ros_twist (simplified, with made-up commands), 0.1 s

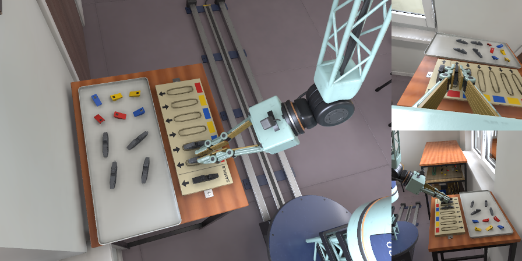R 541 -385 61, 80 0 -60, 0 -100 0, 10. Base. Camera 729 -169 805, -22 -36 -91, -96 26 13

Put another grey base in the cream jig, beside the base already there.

twist: {linear: {x: -0.004, y: 0.001, z: -0.036}, angular: {x: 0.08, y: -0.03, z: 0.00}}
gripper: {position: 0.000}
cmd_vel: {linear: {x: 0.000, y: 0.000}, angular: {z: 0.00}}
